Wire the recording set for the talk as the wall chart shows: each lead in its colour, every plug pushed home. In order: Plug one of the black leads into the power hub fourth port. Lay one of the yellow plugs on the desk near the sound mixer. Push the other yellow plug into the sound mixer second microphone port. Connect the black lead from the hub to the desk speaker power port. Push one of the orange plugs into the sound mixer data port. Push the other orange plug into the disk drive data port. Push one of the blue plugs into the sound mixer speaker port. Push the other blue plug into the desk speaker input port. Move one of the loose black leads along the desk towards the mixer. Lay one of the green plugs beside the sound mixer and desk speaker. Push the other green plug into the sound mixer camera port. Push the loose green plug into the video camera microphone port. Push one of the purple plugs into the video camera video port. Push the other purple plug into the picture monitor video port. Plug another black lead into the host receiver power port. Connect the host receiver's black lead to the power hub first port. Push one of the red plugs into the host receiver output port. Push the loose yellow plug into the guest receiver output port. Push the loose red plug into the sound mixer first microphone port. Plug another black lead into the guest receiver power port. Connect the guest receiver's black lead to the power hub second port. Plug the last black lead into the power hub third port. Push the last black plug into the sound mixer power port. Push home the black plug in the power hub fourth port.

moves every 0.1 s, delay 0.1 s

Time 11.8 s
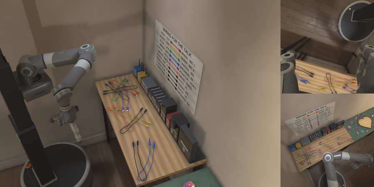C540 R401774498500600500439500579152t500408676i530590678m500590678r470590678e418706595

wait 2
R500501500500499500500
R500502501500498500500
R500503501500496501500e499495501
R501504502500495501500e498491501
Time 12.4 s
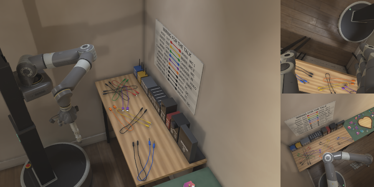C540 R401775498500600500437500578152t500408676i530590678m500590678r470590678e418706595

R502506502501493501500e498491501
R502508503501492501500e498491502
R503508503500490501500e497488503
R504509504500488501500e497488505
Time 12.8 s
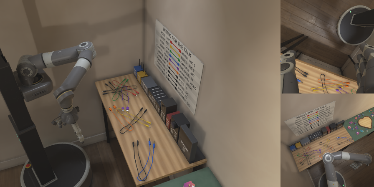C540 R402779499498600501427498568152t500408676i530590678m500590678r470590678e417701596

R505511505500487501500e496486503
R506512505500486501500e495484503
R508512506500485500500e495484504
R511512507499483500500e494482504
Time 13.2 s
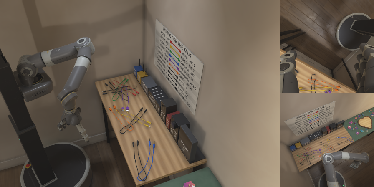C540 R405783501497600501415497553152t500408676i530590678m500590678r470590678e415696597

R514513509499481500500e492479505
R517513510499480500500e491478505
R519512511498479499500e491479505
R523511513497478498500e490478506
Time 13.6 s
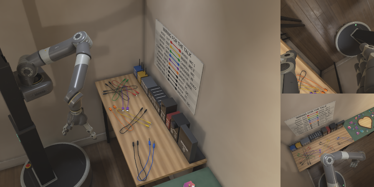C540 R411789505497600499403497526152t500408676i530590678m500590678r470590678e412687598

R526511515497477497500e488476505
R530509517496477497500e487477505
R533507520495476496500e485476506
R536506524495475496500e484475505
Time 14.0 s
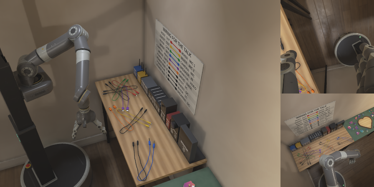C540 R426794513504600493401503485152t500408676i530590678m500590678r470590678e405674601

R538505527494475495500e484476504
R541503530493475495500e484477505
R541502536493475495500e484479505
R540503542492476495500e484481505
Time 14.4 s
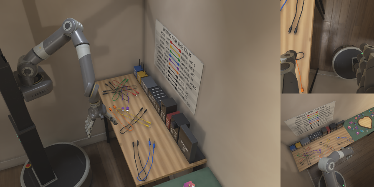C540 R442796524513598487413505452152t500408676i530590678m500590678r470590678e400667602

R537505546492477495500e486484506
R534507552493478495500e488488506
R530510559493479495500e490491507
R525513563493480495500e492494508
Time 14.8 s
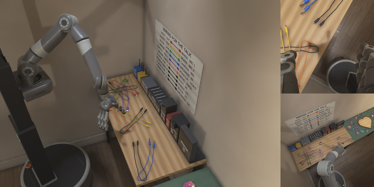C540 R458799546525595483435503424152t500408676i530590678m500590678r470590678e394660605

R519514566494481496500e495496507
R512514566495483496500e496497505
R507513566496484496500e497498503
R503511564497484497500
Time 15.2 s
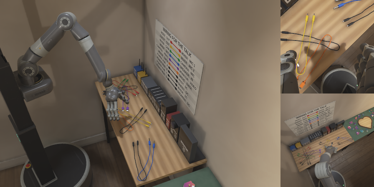C540 R466805575536592483460498409152t500408676i530590678m500590678r470590678e392659609

R500508562498484497500
R496508558499485497500e500497492
R494506554500486497500
R492503550501486498500
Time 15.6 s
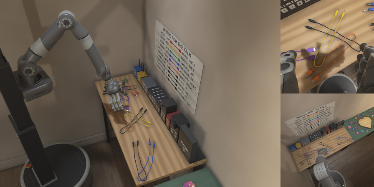C540 R465809605544589490485496401152t500408676i530590678m500590678r470590678e391658611

R491501548501487498500e502498489
R490500545501488498500e503498488
R489498541502488498500e502499489
R489496540502488498500e502499490
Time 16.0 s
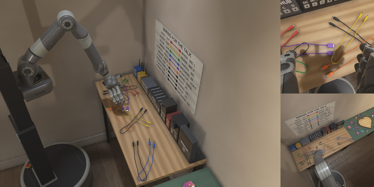C540 R461809623547588498502497400152t500408676i530590678m500590678r470590678e391658609

R490494538502490497500e502499491
R491493536502491497500e502499491
R491493533502491498500e501499492
R491491530502491497500e501499492
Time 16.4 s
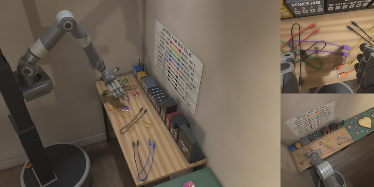C540 R456806640550586508518499402152t500408676i530590678m500590678r470590678e391657606

R491490528502492497500e501499493
R493491525501493497500e501499494
R494491522501494497500e501500494
R494492520502495498500e501499495
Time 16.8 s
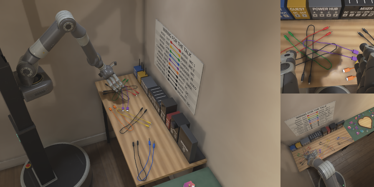C540 R453802652553583515529499404152t500408676i530590678m500590678r470590678e391657604

R495492516502495498500e501499496
R496493513501496498500e501500496
R497495510501497499500e500500496
R497497508501498499500e500500498
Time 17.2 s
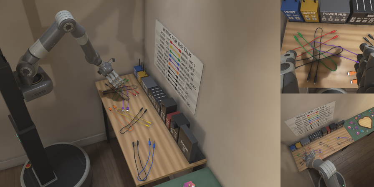C540 R451798659554582520535500406152t500408676i530590678m500590678r470590678e391656602

R498498505e501500498
hold
R501499500500499500500
hold
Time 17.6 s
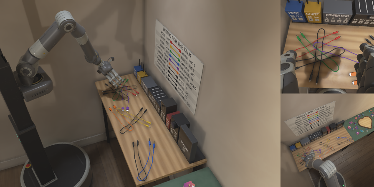C540 R450798661555581521536500407152t500408676i530590678m500590678r470590678e392656602

hold
hold
B500500498
B500500493
B500500485
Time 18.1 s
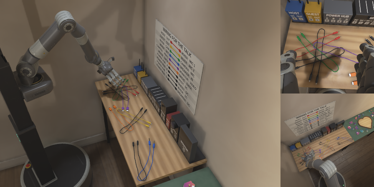C540 R451798661555581521537500407152t500408676i530590678m500590678r470590678e392656601

R500500500 B501500477
R500500499 B501500470
R501500499 B501500463
B501500457
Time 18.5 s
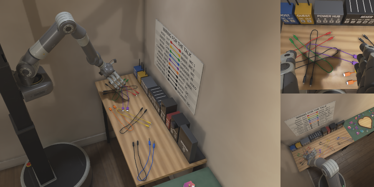C540 R456798652556581518531500405152t500408676i530590678m500590678r470590678e393656596

B501500451
R500500499500501500500 B501500445
B502500439
B502500435
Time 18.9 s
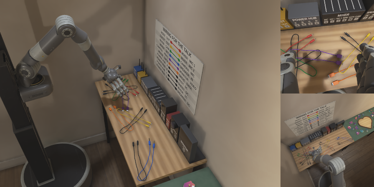C540 R466798629558581509515500401152t500408676i530590678m500590678r470590678e396656584

B502500431
B502500427
B502500424
B501500421
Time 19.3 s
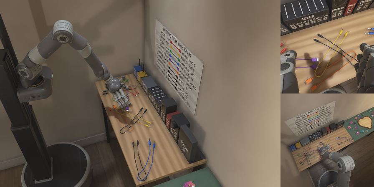C540 R474798595559581496494500400152t500408676i530590678m500590678r470590678e396656566

R500500499 B502500419
B502500418
B502500418
B502500419
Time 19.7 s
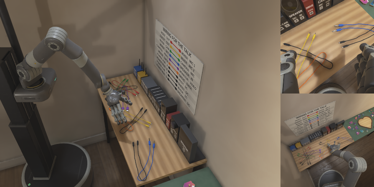C540 R475798554556581482469500405152t500408676i530590678m500590678r470590678e391656546

B502500420
B502500421
B502500423
B502500426
